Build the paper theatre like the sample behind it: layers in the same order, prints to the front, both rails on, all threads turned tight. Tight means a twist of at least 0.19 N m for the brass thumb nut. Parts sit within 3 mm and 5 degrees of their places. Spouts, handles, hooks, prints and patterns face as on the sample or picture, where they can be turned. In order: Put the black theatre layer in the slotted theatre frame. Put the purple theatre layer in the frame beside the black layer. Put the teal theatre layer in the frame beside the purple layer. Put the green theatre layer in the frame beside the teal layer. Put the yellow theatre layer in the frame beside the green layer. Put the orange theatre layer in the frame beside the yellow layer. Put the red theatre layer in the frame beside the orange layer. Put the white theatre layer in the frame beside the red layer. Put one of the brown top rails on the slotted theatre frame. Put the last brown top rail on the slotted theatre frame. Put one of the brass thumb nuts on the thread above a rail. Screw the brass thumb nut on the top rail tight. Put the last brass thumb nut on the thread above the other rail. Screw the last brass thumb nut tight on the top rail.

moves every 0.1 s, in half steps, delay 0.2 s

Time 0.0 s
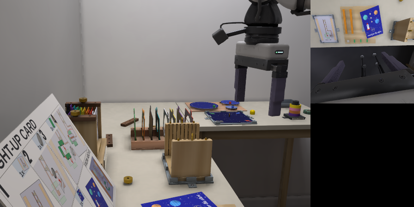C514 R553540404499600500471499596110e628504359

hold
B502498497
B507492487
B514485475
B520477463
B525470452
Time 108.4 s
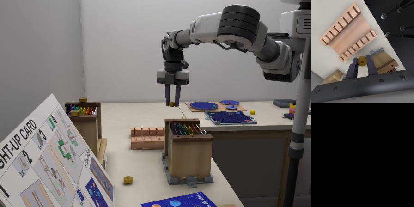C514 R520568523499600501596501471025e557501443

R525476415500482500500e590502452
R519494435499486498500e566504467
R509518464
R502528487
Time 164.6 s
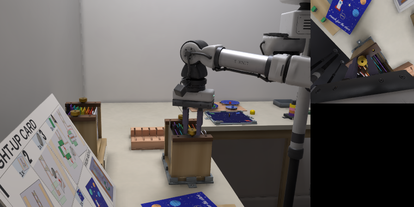C514 R528575464500600501414499551026e608529421

R499500503502610503500e507486500
R499500503504606502500
R499500503503596501500
R499500503503560501500
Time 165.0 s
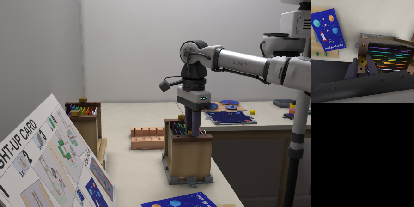C514 R528575464499600501479499598026e608528421

hold
hold
R498500501503500501500
hold
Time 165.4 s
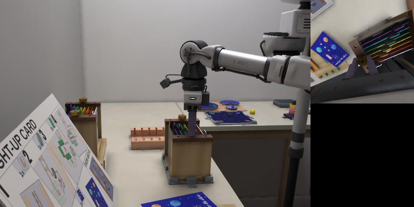C514 R528575464500600500515500599026e608528421

R498500501503500501510
R498500501503500501509
hold
hold
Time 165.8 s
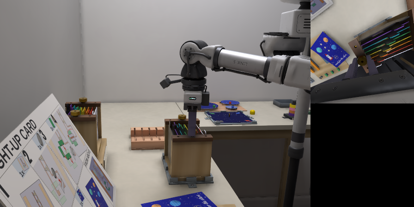C514 R528575464500600500515500599026e607528421

hold
hold
R502500499500494500500
R500500500500472500500
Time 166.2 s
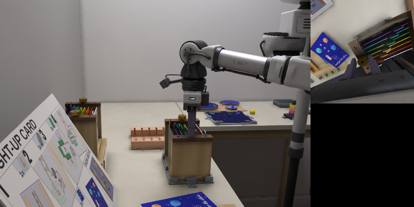C514 R528575464499600501515499599035e608529421

R501500502500446500500
R500500500499418498500
R500500500499398498500
R500500500499390498500
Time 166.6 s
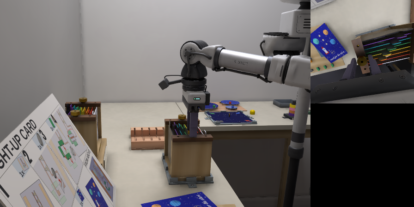C514 R528575464499600501477499597035e608527421

R502500499502388499500
R500500500502388499500
R500500500499388498500
R500500500499388498500
